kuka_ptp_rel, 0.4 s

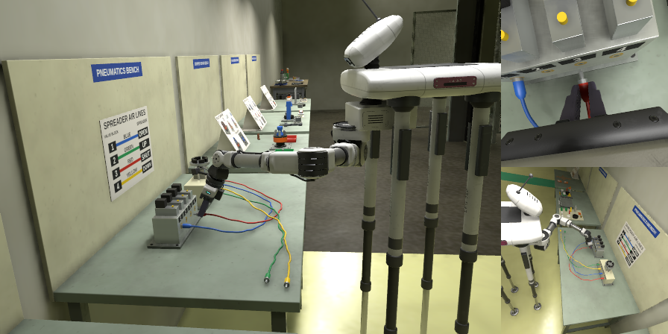R joints -63 98 94 108 -80 -64 -40, 807 59 869, 43 -7 -90, -16 -99 0, 14. Torso joints 576. Base. Camera 622 1487 1420, 0 -97 -26, -100 2 -5

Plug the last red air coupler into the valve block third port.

PTP_REL {A1 1.27, A2 -0.44, A3 0.00, A4 -1.50, A5 0.43, A6 0.23, A7 0.15}
GRIP(0.4)
